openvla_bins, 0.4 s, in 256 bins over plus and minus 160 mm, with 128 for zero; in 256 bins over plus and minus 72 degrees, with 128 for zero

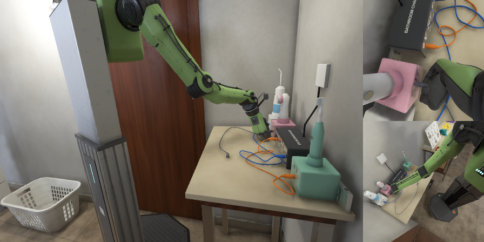R 449 56 921, 73 40 55, -14 88 -45, 0, tips 15 37 105, 18 58 107, 7 45 63, -10 43 56. Base. Camera 373, -9 -96 -27

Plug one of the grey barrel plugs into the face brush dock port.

124 129 129 128 128 128 43 127 106 137 125 148 135 128 127 135 128 126 135 128 128 128
